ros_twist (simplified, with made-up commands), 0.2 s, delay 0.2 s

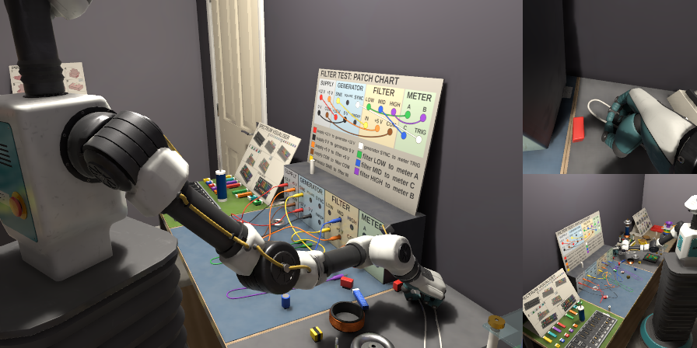R 577 -504 -1, 23 15 -96, 58 -82 1, 0, tips 18 35 106, 21 48 108, 7 44 66, -10 41 59, -21 40 54. Base. Camera -331 -705 637, 75 58 -32, 60 -80 -3

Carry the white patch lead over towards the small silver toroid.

twist: {linear: {x: -0.036, y: -0.011, z: 0.155}, angular: {x: 0.07, y: -0.07, z: 0.06}}
gripper: {position: 0.000}
thumb: {thumb_x: 0.000, thumb_y: 0.000, thumb_z: 0.000}
index: {index_x: 0.000, index_y: 0.000, index_z: 0.000}
middle: {middle_x: 0.000, middle_y: 0.000, middle_z: 0.000}
ring: {ring_x: 0.000, ring_y: 0.000, ring_z: 0.000}
little: {little_x: -0.002, little_y: 0.000, little_z: 0.005}
cmd_vel: {linear: {x: 0.000, y: 0.000}, angular: {z: 0.00}}
